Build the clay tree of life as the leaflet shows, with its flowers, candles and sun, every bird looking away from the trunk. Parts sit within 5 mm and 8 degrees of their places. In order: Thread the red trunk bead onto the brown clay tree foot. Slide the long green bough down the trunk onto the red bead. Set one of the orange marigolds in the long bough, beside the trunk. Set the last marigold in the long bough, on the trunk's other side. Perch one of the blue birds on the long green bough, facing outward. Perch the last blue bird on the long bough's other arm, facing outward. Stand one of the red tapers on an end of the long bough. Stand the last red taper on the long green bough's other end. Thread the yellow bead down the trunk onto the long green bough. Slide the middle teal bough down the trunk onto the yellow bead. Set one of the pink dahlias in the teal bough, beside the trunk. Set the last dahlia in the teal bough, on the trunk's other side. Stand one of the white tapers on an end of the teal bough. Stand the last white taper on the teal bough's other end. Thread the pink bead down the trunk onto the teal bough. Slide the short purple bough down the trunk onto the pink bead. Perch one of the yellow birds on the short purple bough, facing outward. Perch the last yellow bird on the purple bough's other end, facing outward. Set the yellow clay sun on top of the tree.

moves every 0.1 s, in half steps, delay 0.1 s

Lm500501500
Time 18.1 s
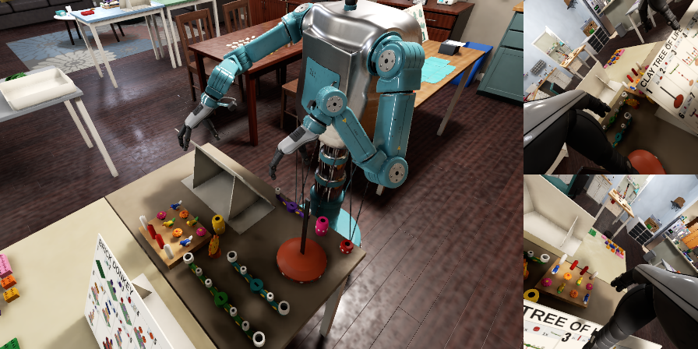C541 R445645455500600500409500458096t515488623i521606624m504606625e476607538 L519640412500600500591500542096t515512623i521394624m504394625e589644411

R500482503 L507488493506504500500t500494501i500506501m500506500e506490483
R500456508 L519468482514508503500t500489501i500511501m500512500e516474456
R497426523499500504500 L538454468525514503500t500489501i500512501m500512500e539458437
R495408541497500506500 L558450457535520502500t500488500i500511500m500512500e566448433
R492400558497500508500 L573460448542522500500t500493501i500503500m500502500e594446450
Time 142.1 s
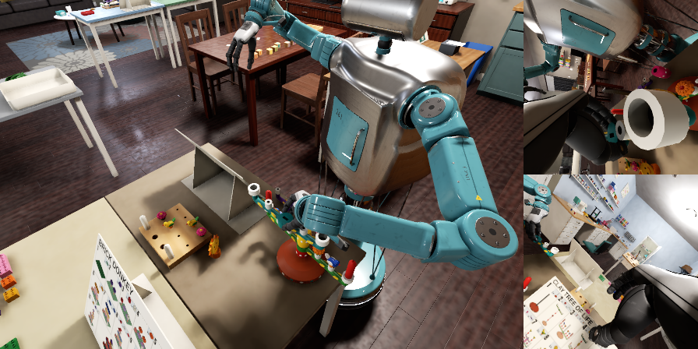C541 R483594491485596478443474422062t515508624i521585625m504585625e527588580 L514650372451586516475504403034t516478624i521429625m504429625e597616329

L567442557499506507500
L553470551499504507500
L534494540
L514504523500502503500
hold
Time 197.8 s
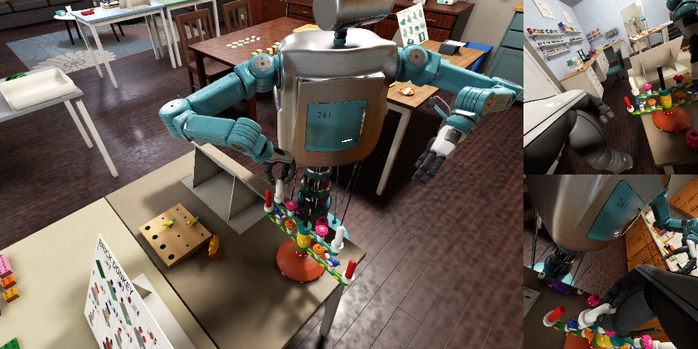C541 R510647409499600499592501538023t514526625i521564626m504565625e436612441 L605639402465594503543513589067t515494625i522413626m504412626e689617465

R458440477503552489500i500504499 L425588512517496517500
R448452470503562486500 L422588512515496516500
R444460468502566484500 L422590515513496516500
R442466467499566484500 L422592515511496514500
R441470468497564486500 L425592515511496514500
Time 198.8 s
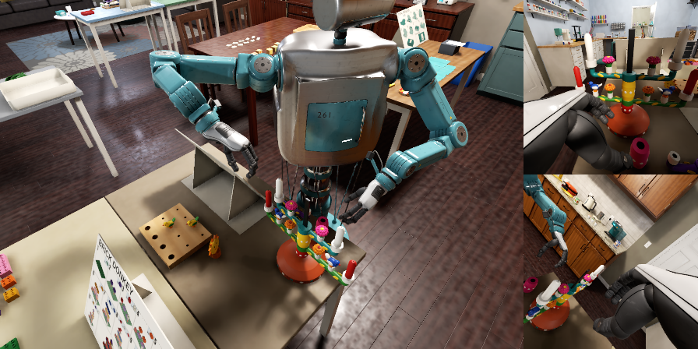C541 R486625396517598488580480444038t515520625i521573625m504573625e425586478 L566685410442578522536501593067t515494625i522413626m504412626e662654464

R473488484496526496500 L470558510
R485494490497514497500 L486530506500500500500
L496510501
R500500500499500501500
hold
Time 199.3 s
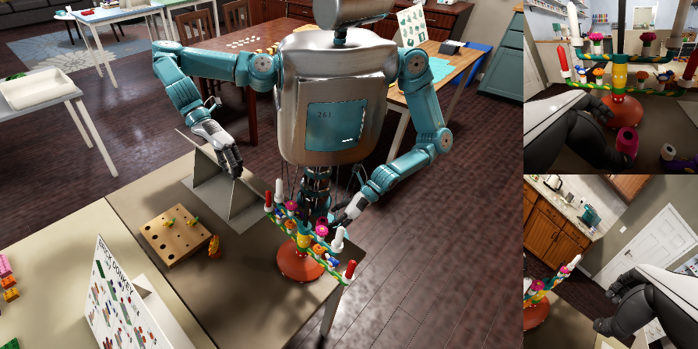C541 R478622391517596480561474425038t515520625i521573625m504573625e425583483 L557700413440576522535500594067t515494625i522413626m504412626e655659467

hold
L493514501t501498500i499502500m500503500
L484530504t501495500i499504500m500505500
L482540507i500504500m500505500
L482542507t500496500i500504500m500505500
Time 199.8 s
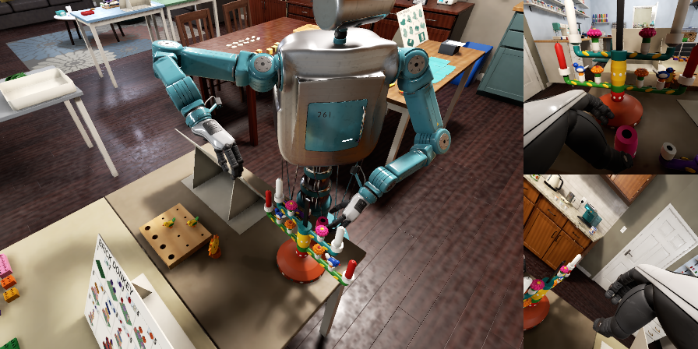C541 R478622391516596479561474425038t515520625i521573625m504573625e425582483 L556702413440576522535500594065t515493625i521414626m504414626e653660467

L482540507t500496500i500504500m500505500
L483532505t500496500i500505500m500506500e483508500
L489524506501498499500t500496500i500505500m500506500
L494516503t500496500i500505500m500506500
L497508500500500500500t500496500i500505500m500506500
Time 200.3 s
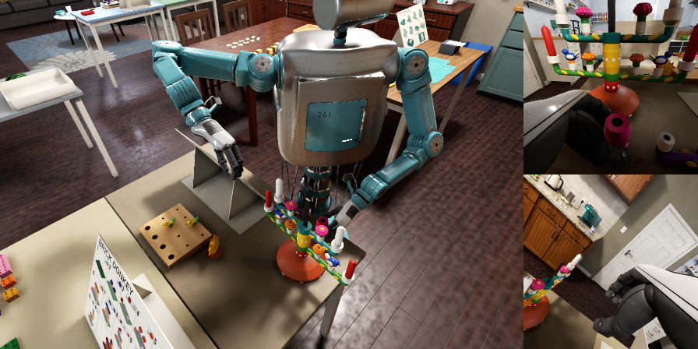C541 R478622391516596479561474425038t515520625i521573625m504573625e425583483 L552712415440577522534500594049t516486625i521421626m504423626e648663468

Lt500496500i500505500m500506500
Lt500496500i500506500m500500499
Lt499495500i500506500
Lt500499500i500501500m500501500
Lt500490498i500507498m500506499
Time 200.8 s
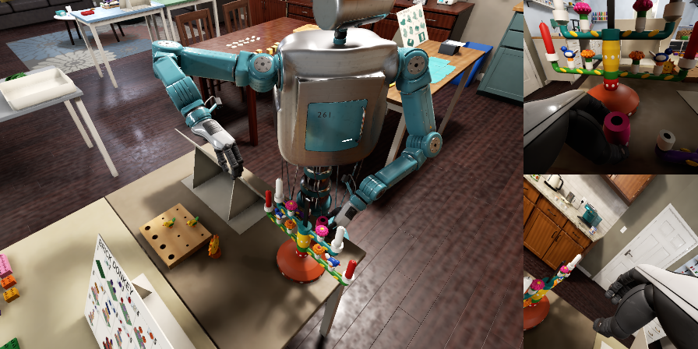C541 R478622391517596479561474425038t515520625i521573625m504573625e425583483 L551713415440577522534500594039t515481625i521428626m504427625e647663468

Lt501480495i500513496m500509498
Lt502473493i499518495m500510497
hold
Lt502473493i499518495m500510497
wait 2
L500474492501500501500
L500444480506500503500
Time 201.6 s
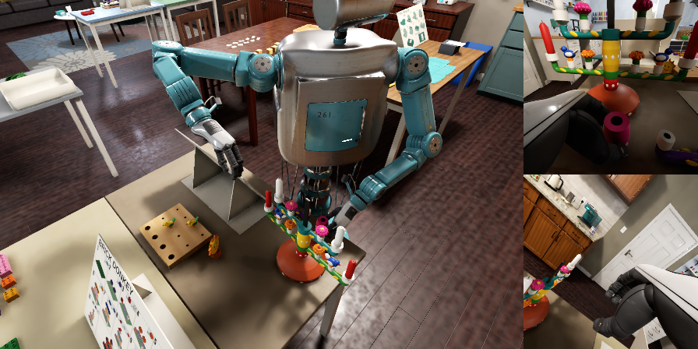C541 R478622391517596479561474425038t515520625i521573625m504573625e425583483 L551713415440577522534500594035t515480624i521430625m504430625e647663468

L499416465510500507500
L498400455513500510500
L496390450514498511500
L496388450515498510500
L492386452514500509500e498464435
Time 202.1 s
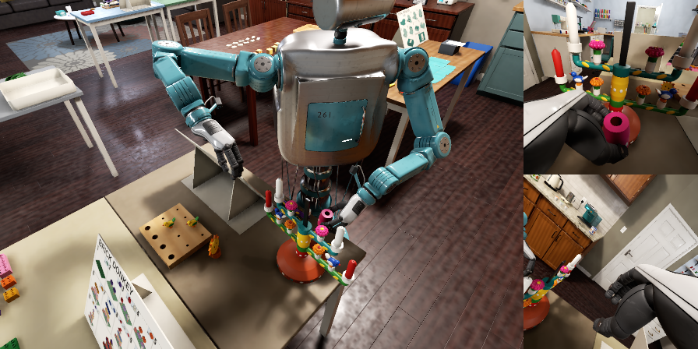C541 R478622391516596479561474425038t515520625i521573625m504573625e425583483 L551691406435570528534494594035t515480624i521430625m504430625e650658458

L489386455511500509500e494460433
L485384456510500507500
L482384459506502506500
L476382462501502501500
L471382464497502497500
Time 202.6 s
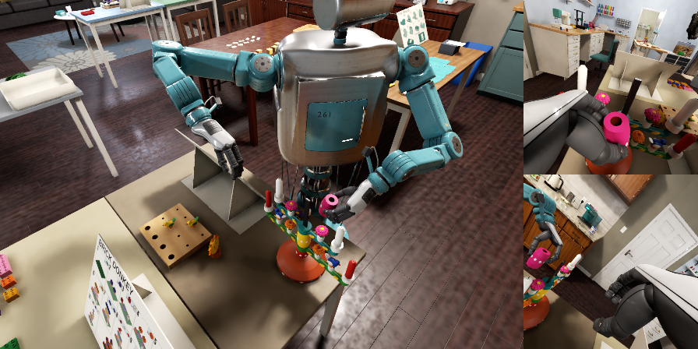C541 R478622391516596479561474425038t515520625i521573625m504573625e425582483 L547661394431563535535487593035t515480624i521430625m504430625e647648441

L464384469492502494500t504473492
L456390473486502491500
L444408480479502487500
L436432487476502484500
L451482492480500489500
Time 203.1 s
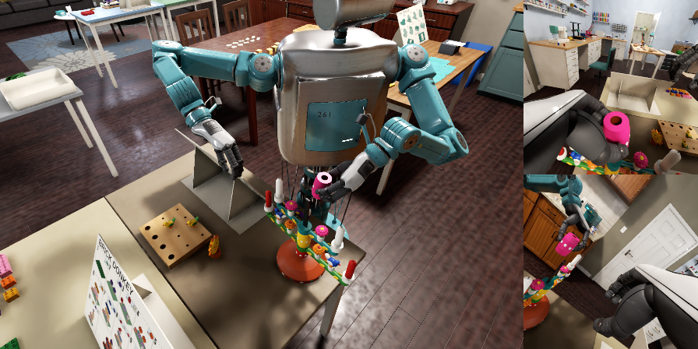C541 R478622391516596479561474425038t515520625i521573625m504573625e425582483 L536632386436570530536493593035t516480624i521430625m504430625e634633423

L475524497489500494500
L493528499
L500512500
hold
hold
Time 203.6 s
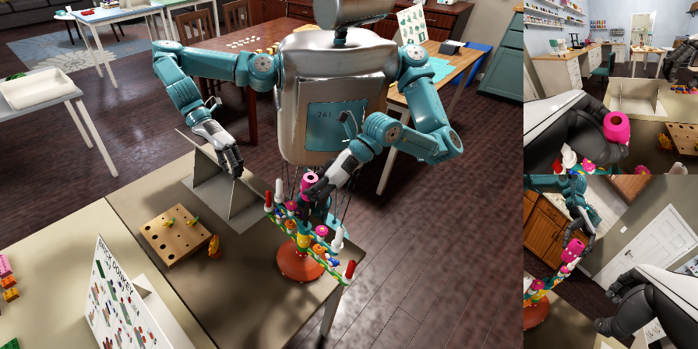C541 R478622391516596479561474425038t515520625i521573625m504573625e425582483 L530633385440576523536500593035t516480624i521430625m504430625e628631421

L500498500
L500500500499500499500
L500502500497500497500
L499506501497500497500t501473492
L500510503497500497500
L501512501
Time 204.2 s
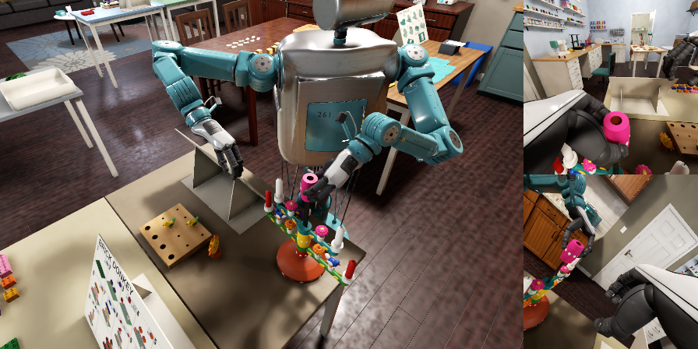C541 R478622391517596479561474425038t515520625i521573625m504573625e425582483 L530634385441577522536501593035t516480624i521430625m504430625e628631421

L500512500
L500510500
L500510500
L500510500
L500512500
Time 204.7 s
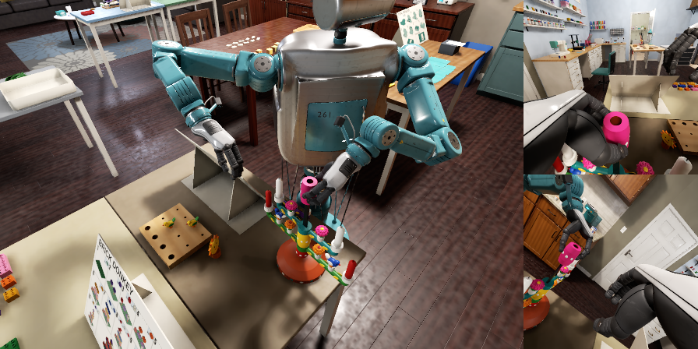C541 R478622391517596479561474425038t515520625i521573625m504573625e425582483 L530637385442578522536501593035t515480624i521430625m504430625e628632422

L500508500
hold
hold
L500522500
L500548500e510518513
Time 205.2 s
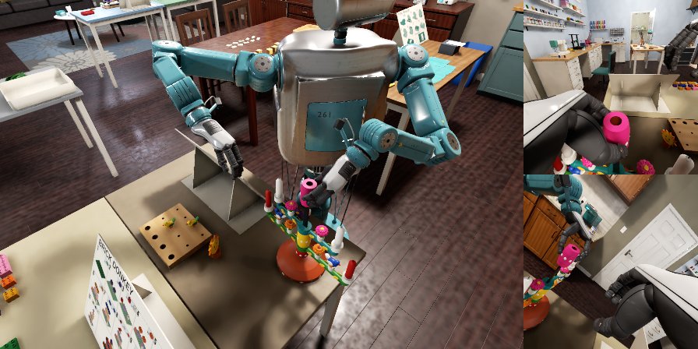C541 R478622391517596479561474425038t515520625i521573625m504573625e425582483 L530639385442578522536501593035t515480624i521430625m504430625e629633423

L503570500
L503578500
L500580500
L500570500
L500554500
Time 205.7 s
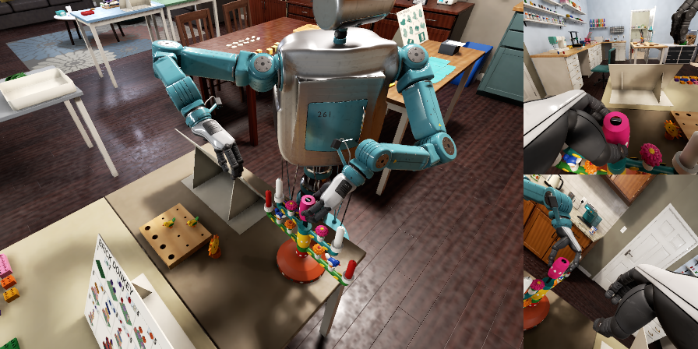C541 R478622391516596479561474425038t515520625i521573625m504573625e425582483 L530654385442578522536501593035t515480624i521430625m504430625e630641428

L500536500
L500518500
L500506500
hold
hold
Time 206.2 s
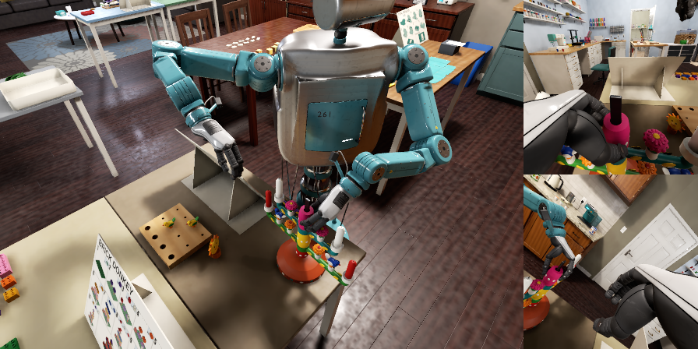C541 R478622391517596479561474425038t515520625i521573625m504573625e425582483 L530665385441578522536501593035t515480624i521430625m504430625e630644431

Lt501486497i500509498m500505498
L500498500t499500500i500501500m500501500
Lt500501500i500499500m500499500
L501496501t500501500i500498500m500498500
L509486497t500501500i500498500m500498500
L518472493t500502500i500498500m500497500
L531452492500502500500t500507500i500492500m500491500
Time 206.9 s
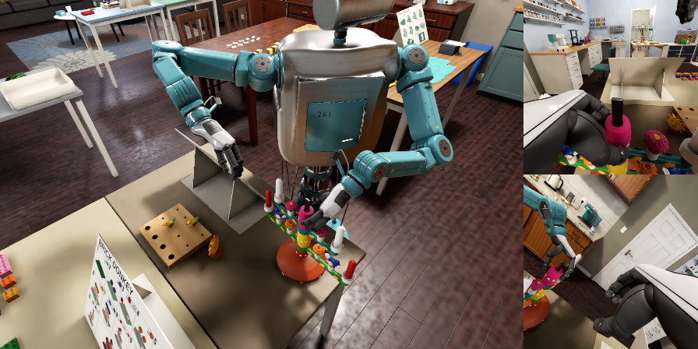C541 R478622391517596479561474425038t515520625i521573625m504573625e425582483 L531663385442578522536501593041t515483624i521427625m504428625e631644430

L544436493500508500500t500509500i500488500m500488500
L561428502500516503500
L572428516503524506500
L567446543508532509500
L550468566511540509500
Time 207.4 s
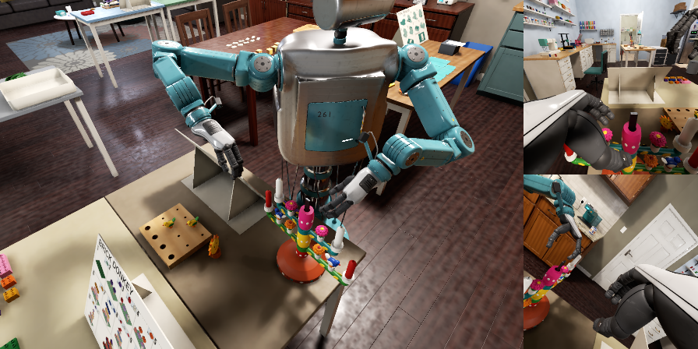C541 R478622391517596479561474425038t515520625i521573625m504573625e425582483 L545646387443576530548501588062t515492624i521415625m504416625e642636428

L519498582511544509500
L489520589508544509500e504516513
L465540590506540506500
L453552586500536503500
L447562580496532501500
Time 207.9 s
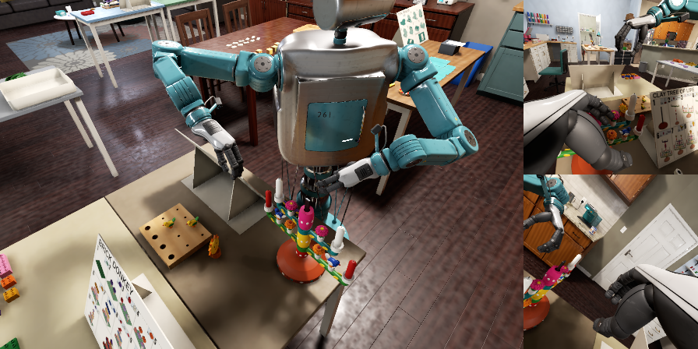C541 R478622391517596479561474425038t515520625i521573625m504573625e425583483 L546649409454570554576500565062t515492624i521415625m504415625e648638432

L446570576492528500500
L447580572489524500500
L451586567487520501500
L458592563487514501500
L463598559486508500500
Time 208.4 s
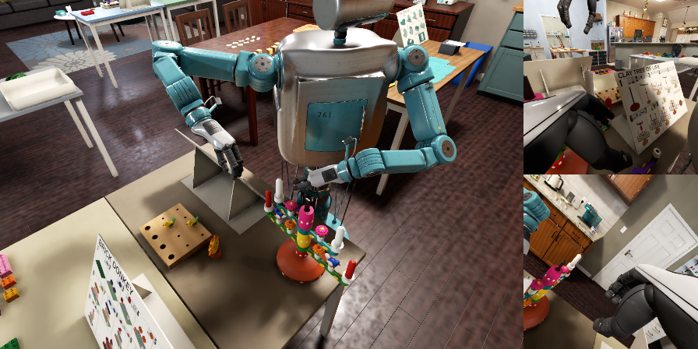C541 R478622391516596479561474425038t515520625i521573625m504573625e425582483 L534667427466575557588505547062t515492624i521415625m504415625e638648436

L470606555486502500500
L475608552486500500500
L484604544487500501500
L491594534490500501500
L496574521494498500500
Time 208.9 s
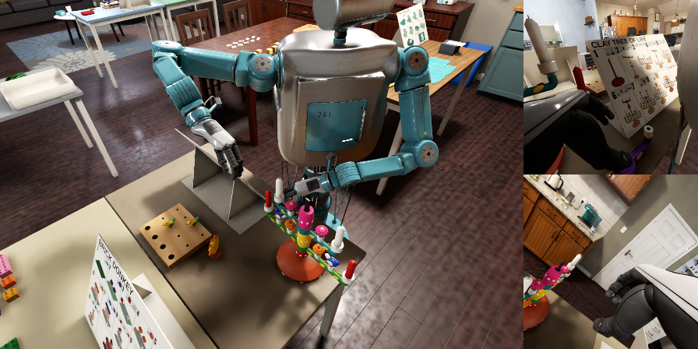C541 R478622391516596479561474425038t515520625i521573625m504573625e425582483 L527697442467581548590511542062t515492624i521415625m504415625e633659448

L498554513496498499500
L500528506
hold
L500500500
hold
L500502500t500496500i500503500m500503500
L500516497t500494500i500505500m500505500
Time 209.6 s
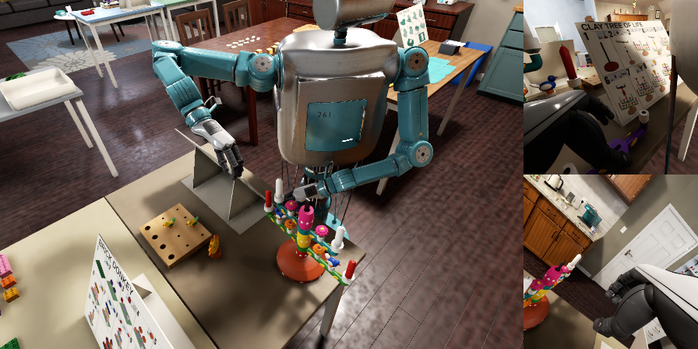C541 R478622391517596479561474425038t515520625i521573625m504573625e425582483 L526707444467583546590512543062t515492624i521415625m504415625e632662453

L500534497t500494500m500505500
L500544500t500495500i500505500m500505500
L501546501t500496500i500505500m500505500
L500536500501500501500t500496500i500505500m500505500
L500522500t500496500i500505500m500505500
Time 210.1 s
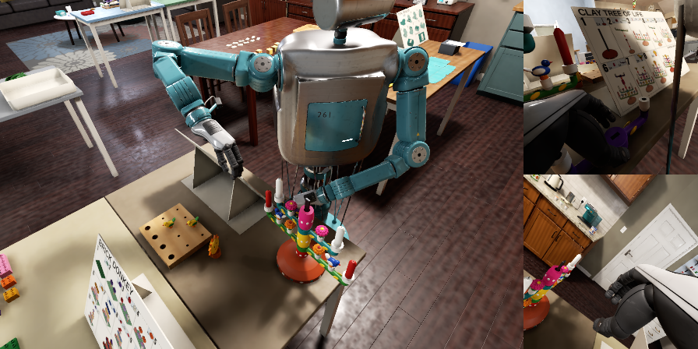C541 R478622391516596479561474425038t515520625i521573625m504573625e425582483 L526716444467582546590512542046t515484624i521423625m504424625e630663454

L500510500t500496500i500505500m500505500
Lt500496500i500505500m500505500
Lt500496500i500499500m501500500
Lt500496499i500504499m500502499
Lt501485497i500511498m500505498
Lt502475493i499518495m500510497
hold
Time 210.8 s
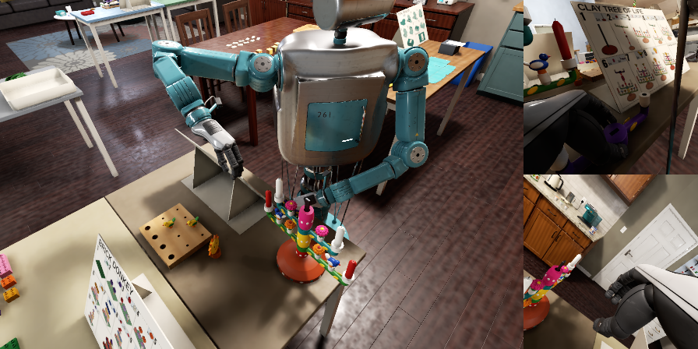C541 R478622391517596479561474425038t515520625i521573625m504573625e425582483 L526718444467582547590512543036t515479624i521428625m504428625e629663455

Lt501482496i500512497m500506498
hold
hold
L506470494e514490486
L513438487
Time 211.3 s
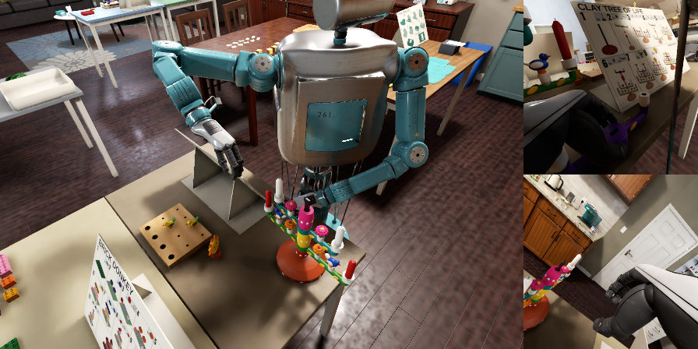C541 R478622391517596479561474425038t515520625i521573625m504573625e425582483 L526718444467582547590512543035t516479624i522429625m504429625e629663455

L523408475500502500500t501480495i499512497m501507498
L531394464t502477494i499514496m501508498
L534384452501504499500t502474493i499516496m501509498
L532382449501504499500t503473492i499517495
L526382446501504499500m500509497
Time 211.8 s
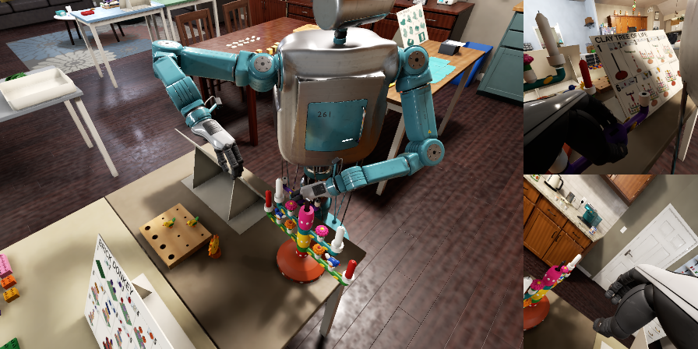C541 R478622391517596479561474425038t515520625i521573625m504573625e425582483 L533695437468582547590512541035t515479624i521429625m504429625e638656447

L520384444501504499500
L512384438
L506386435500504500500
L499390431500504500500
L492394426500504500500
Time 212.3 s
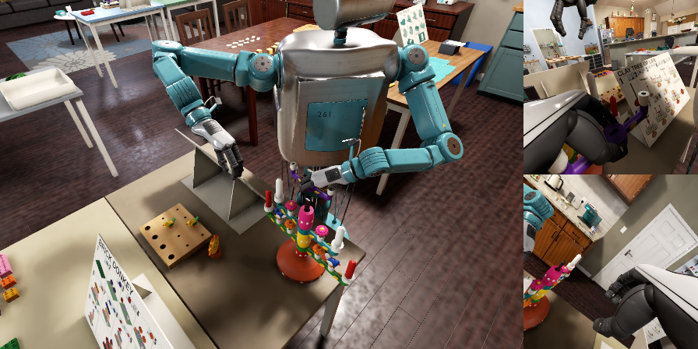C541 R478622391517596479561474425038t515520625i521573625m504573625e425582483 L537667423470582548591511539034t515479624i521429625m504429625e640643432

L484400418500504500500
L480408411
L474426402500502503500
L474448399
L478478415499500501500
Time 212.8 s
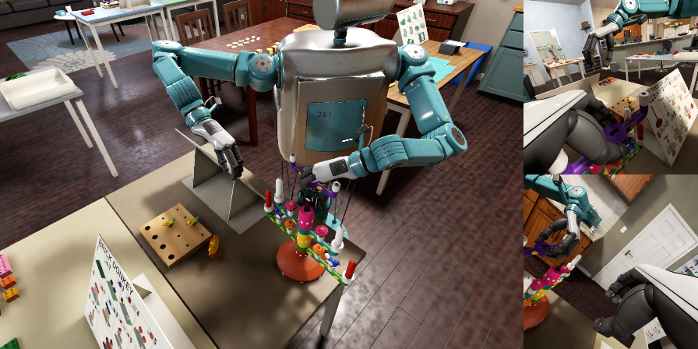C541 R478622391516596479561474425038t515520625i521573625m504573625e425582483 L533640399471582549593511536034t515479624i521429625m504429625e627626419

L486504440
L495512469
L500506489
hold
hold
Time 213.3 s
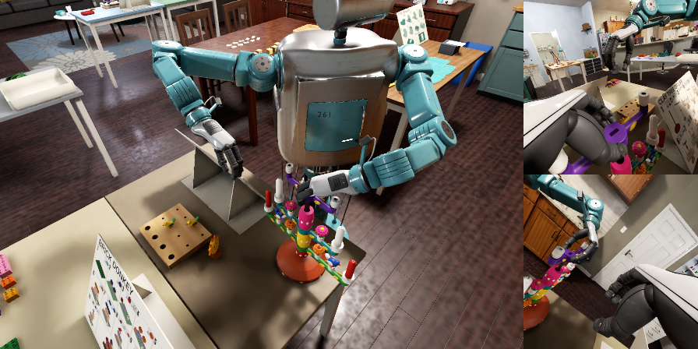C541 R478622391516596479561474425038t515520625i521573625m504573625e425582483 L529638385471582549593512535034t515479624i521429625m504429625e616620416

L500502500
L499504501499500499500
L499504501497502497500
L497506503497502497500e503492497
L497508503497502497500e504490496
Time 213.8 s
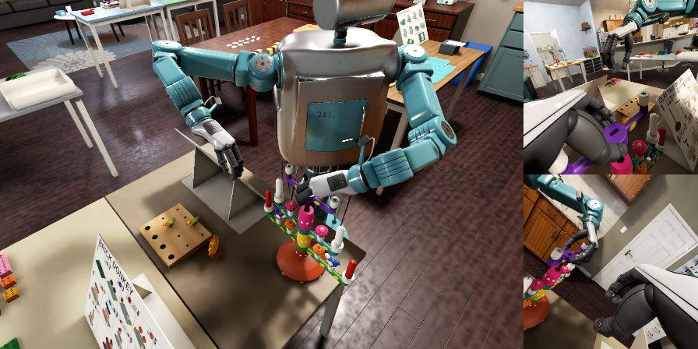C541 R478622391517596479561474425038t515520625i521573625m504573625e425582483 L529639386472583548593511535034t515479624i521429625m504429625e616620416

L499510501e506494497
L500510500499500499500e504496499
L500512500e504498499
L500510500
L501512499
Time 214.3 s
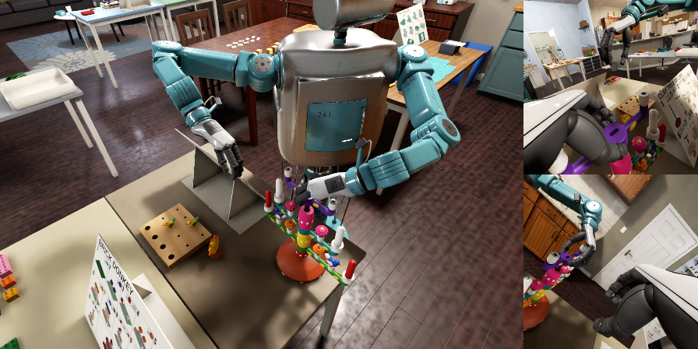C541 R478622391517596479561474425038t515520625i521573625m504573625e425583483 L529642386474584547593510534034t515479624i521429625m504429625e617618416

L500510500
L500508500
L500504500
hold
hold
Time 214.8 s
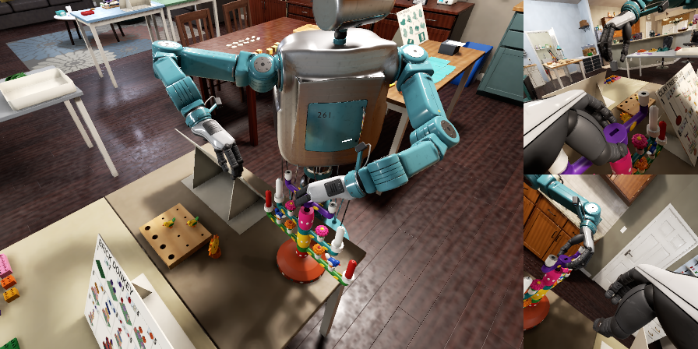C541 R478622391517596479561474425038t515520625i521573625m504573625e425583483 L529644386474584547593510534034t515479624i521429625m504429625e618619416

L500520500
L500538500
L500542500
L499530499
L500518500
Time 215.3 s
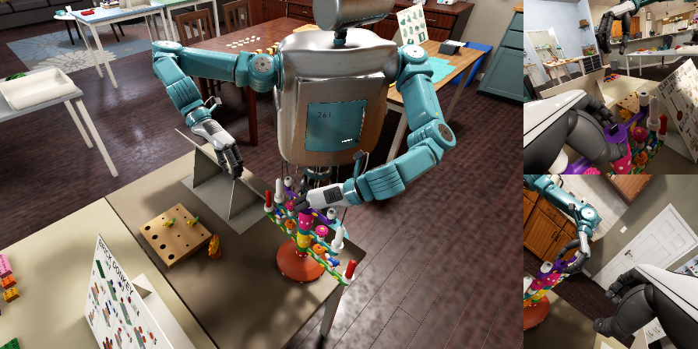C541 R478622391516596479561474425038t515520625i521573625m504573625e425583483 L529651386474584547593510534034t515479624i521429625m504429625e617622417

hold
hold
hold
R474516505t500498500i500502500m500502500 Lt501486497i500508498m500504499
R446532514500500503500 L500500500t499500500i500501500m500501500
R419552520500502506500i500501500 Lt500501500i500499500m500499500
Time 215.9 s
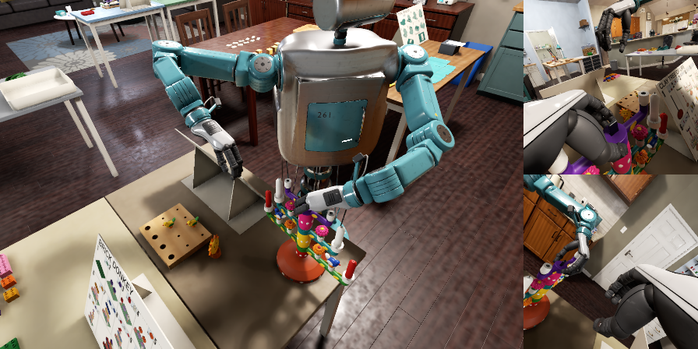C541 R476623391516597480561474425039t515520625i521574625m504574625e426582484 L529652386473584547593510534035t516479624i521429625m504429625e617623417

R408570526501500507500 L500496500t500501500i500499500m500499500
R404580527504500510500 L503486494t500501500i500498500m500498500
R408584529510498513500 L509470486t500502500i500498500m500497500
R411586532514498514500 L521448479497498500500t500508500i500491500m500492500
R412586533515496516500 L537432475494494500500t500509500i500490500m500490500
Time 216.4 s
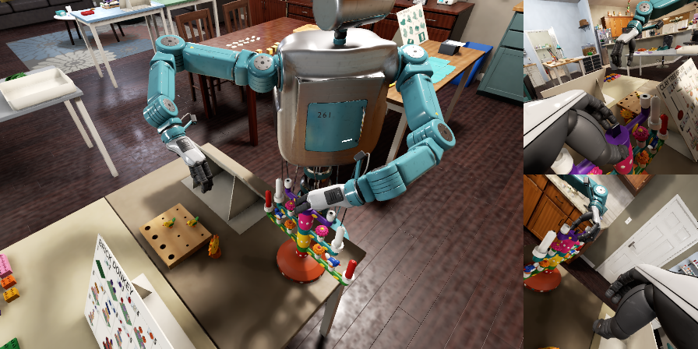C541 R453641398510598482563480425041t515519625i521575625m504575625e427583492 L530649384474584547593510534040t515482624i522426625m504426625e617621417

R413588535515496516500 L565428478490486498500e569468494
R418588536517496514500 L588432484484480498500e600474502
R422590537517498514500 L605444490483476497500
R422592537520498514500 L612458494482474496500
R423594539520496514500 L616474498482474496500
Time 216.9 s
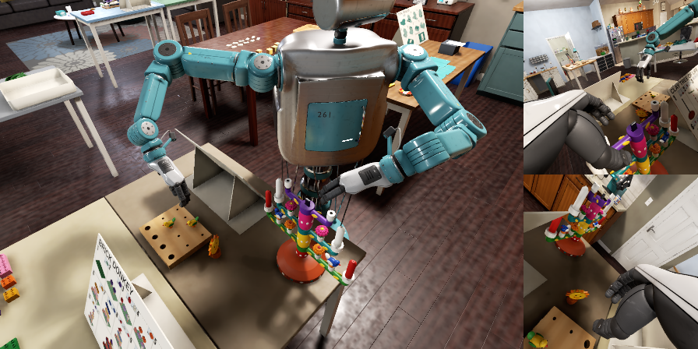C541 R430665408498600497567499425041t515519625i521575625m504575625e425587489 L548632379469589533588513546059t515490624i522417625m504417625e636615416

R427596540518496513500 L616486501482474496500
R437600539515498510500 L617496503482474493500
R446600533513500507500 L617504503483474491500
R462588524508500506500 L616516504483474491500e590494572
R479566513 L615524502483474491500
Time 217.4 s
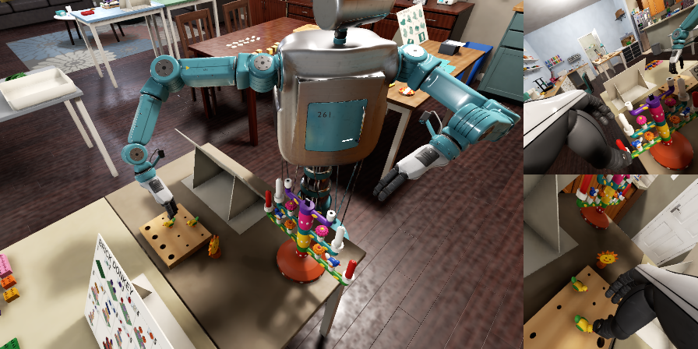C541 R412691419490599512568516428041t515519625i521575625m504575625e424595477 L579629377469594509575519563059t515490624i522416625m504416625e665615430

R491536506 L615530502485474490500
R499512501 L613536504486476489500
L609544505486476489500
L605550504487474490500
L595552502487476490500
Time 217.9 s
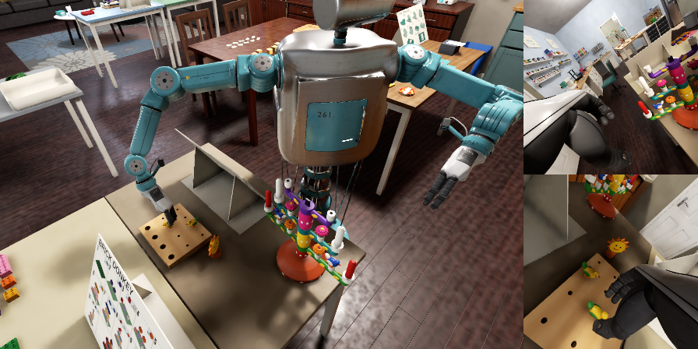C541 R409700421488598513568518428041t515519625i521575625m504575625e425599472 L606636377476597490562523575059t515490624i522416625m504416625e684614451

L583552502489480491500
L564544502493486493500
L545534500
L524518499499498499500
hold
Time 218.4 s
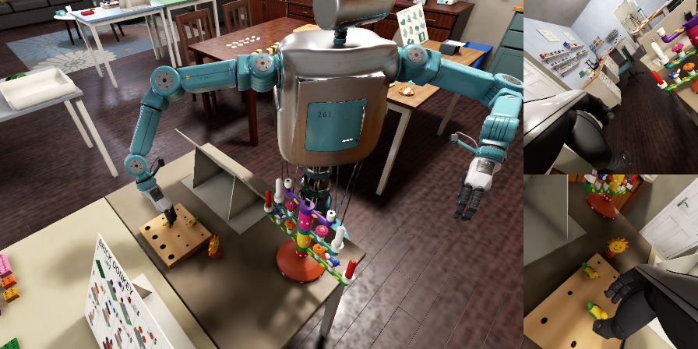C541 R409700421488598513567518428041t515519625i521575625m504575625e425599472 L629649377486596477550527583059t515490624i522416625m504416625e690612466

L500500500
hold
R500504500t500504500i500498500m500497500
R500518500t500507500i500496500m500495500 L500500500
R499532499i500496500m500495500
R499534499t500506500i500496501m500495500
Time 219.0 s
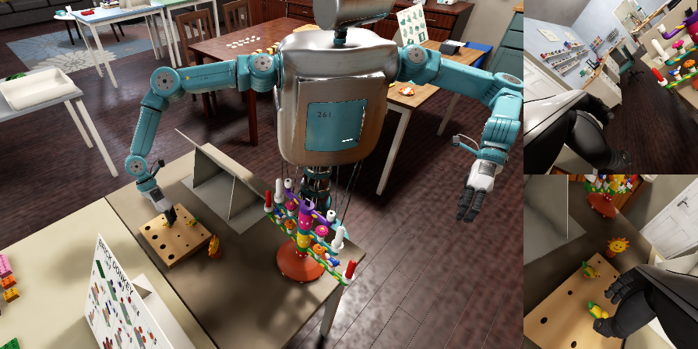C541 R409701421488598513567518428036t515522625i521573625m504572625e425600471 L630650377486596477550527583059t515490624i522416625m504416625e691612467

R497526500t500505500i500496500m500495500
R499522499499498501500t500505500i500495500m500495500
R500522500t500505500i500494500m500495500
R501522501t500505500i500495500m500495500
R500518503t500505500i500494500m500495500
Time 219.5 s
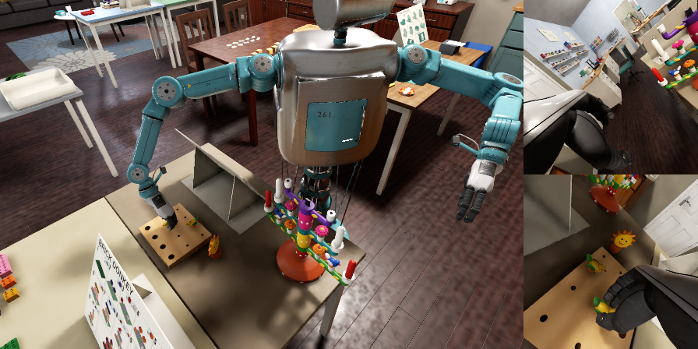C541 R409708421487598513568518429020t515530625i521566626m504564625e426604466 L630650377486596477550527583059t515490624i522416625m504416625e691612467

R501512501499500499500t500505500i500494500m500495500
Rt500504498i500498499m500499499
R499504501t500506498i499498499
hold
hold
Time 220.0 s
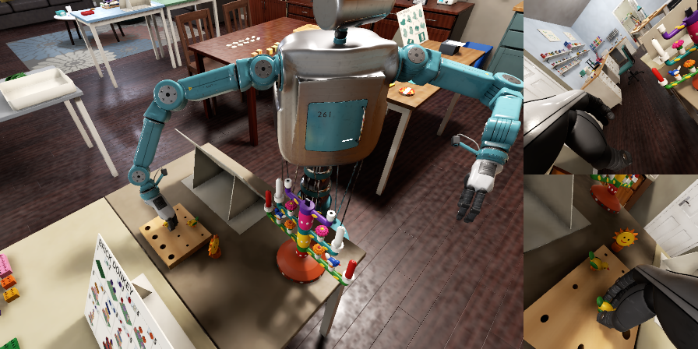C541 R409711421488599512568517429015t515532625i521562626m504562625e426607466 L630650377486596477550527583059t515490624i522416625m504416625e691612467

hold
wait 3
R501474499
R506442497500498500500
R527416490500490500500
R552410482500480500500
